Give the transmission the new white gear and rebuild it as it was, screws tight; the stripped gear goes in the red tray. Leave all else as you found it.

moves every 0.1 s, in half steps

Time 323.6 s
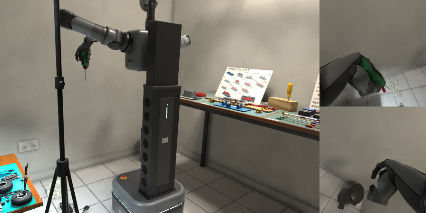C512 R455534771516597518449492585008t517529608i525563609m506544575r487540567e549467749 L364513691500600500582500442036t518482623i526430624m506431625r484413621e370457589

B500500520
B500500513
R503500500
L503496500 B506500501
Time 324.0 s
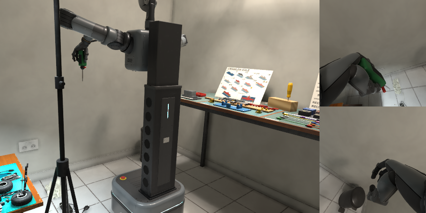C512 R449534769515597519445492583008t517529608i525563609m506544575r487540567e545467752 L361513686500600500584500446036t518482623i526430624m506431625r484413621e372457584

B517500499
B531500499
R496506508499500498500 B543500499
B553500500
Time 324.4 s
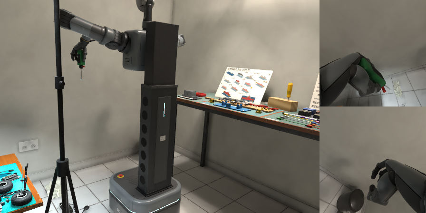C512 R443533778515597519445492583008t517529608i525563609m506544575r487540567e538467761 L355513695499600500584501446036t518482623i526430624m506431625r484413621e365457593

R497504505 B559500500
B562500500
B561500500
B557500500
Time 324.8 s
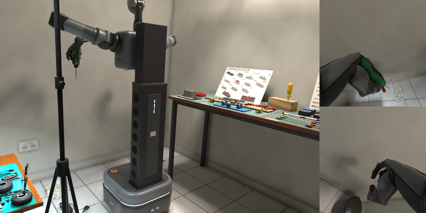C512 R429534797515597519445492583008t517529608i525563609m506544575r487540567e522467781 L341513714500600500584500446036t518482623i526430624m506431625r484413621e349457614

B549500500
B539500500
B527500500
B513500500
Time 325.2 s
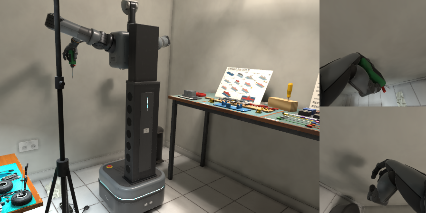C512 R416534814515597518445493583008t517529608i525563609m506544575r487540567e512467795 L327514731500600500584500446036t518482623i526430624m506431625r484413621e338457628

hold
hold
hold
hold
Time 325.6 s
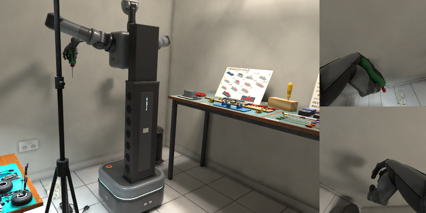C512 R417533813515597519445492583008t517529608i525563609m506544575r487540567e511467796 L328513730500600500584500446036t518482623i526430624m506431625r484413621e338457628

hold
hold
R502504499 L502502499
R503510498e500512500 L503508498e500512500
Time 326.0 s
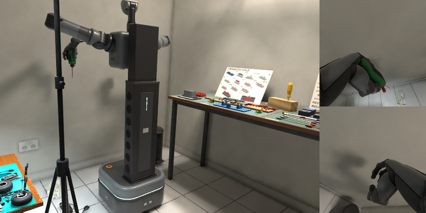C512 R416534814515597519445492583008t517529608i525563609m506544575r487540567e511467796 L328514731500600500584500446036t518482623i526430624m506431625r484413621e338457629

R502520499e500522500 L502518499e502522499
R500528500e500530500 L500526500e502530499
R498532501e500534500 L498530501e500534500
R500540500e500540500 L500538500e500538500
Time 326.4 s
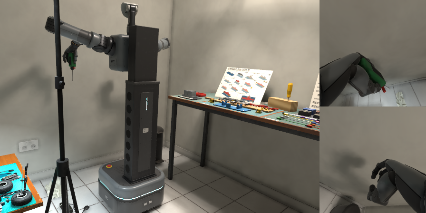C512 R416540814515597519445492583008t517529608i525563609m506544575r487540567e511473796 L328520731500600500584500446036t518482623i526430624m506431625r484413621e338463628

R502546499e500544500 L502544499e500542500
R502552499e498548501 L502550499e498544501
R500546500e498542501 L500544500e498540501
R500540500e500538500 L501538502e500538500
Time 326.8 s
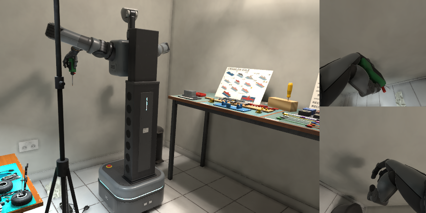C512 R416550814515597519445492583008t517529608i525563609m506544575r487540567e511482796 L328530731500600500584500446036t518482623i526430624m506431625r484413621e338472629

R500540500e500540500 L503538500e500542500
R502538499e502542499 L502536499e502542499
R502540499e500544500 L502540499e502542499
R500544500e500544500 L500540500e500544500
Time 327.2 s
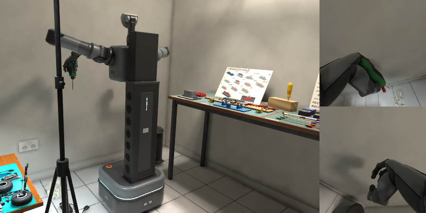C512 R416559814515597519445492583008t517529608i525563609m506544575r487540567e511491796 L328539731500600500584500446036t518482623i526430624m506431625r484413621e338481629

R500546500e500544500 L500544500e500544500
R500544500e500544500 L500542500e500544500
R502540499e500544500 L502538499e500544500
R502538499e500540500 L502536499e500540500
